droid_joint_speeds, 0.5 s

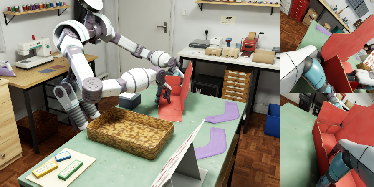R joints 76 43 -66 104 68 -67 -8, 674 -101 29, -5 -16 -99, 47 87 -16, 70, tips 25 -1 155, 18 126 153, 8 54 82. L joints 58 48 -48 96 99 -41 45, 717 104 78, -23 -91 -35, -93 10 34, 83, tips 21 13 152, 22 -127 153, 9 -55 93. Torso joints 498. Base. Camera 1055 -1731 843, -29 87 -41, 95 32 0

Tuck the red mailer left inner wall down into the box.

[0.00, 0.00, 0.00, 0.00, 0.00, 0.00, 0.00, 0.39, -0.001, -0.009, -0.003, 0.000, 0.006, -0.002, 0.000, 0.002, 0.007, 0.07, 0.07, -0.17, 0.27, -0.82, 0.16, 1.25, 0.45, 0.001, -0.002, -0.001, 0.000, 0.011, 0.001, 0.000, 0.000, 0.000, 0.000, 0.000, 0.000, 0.000]
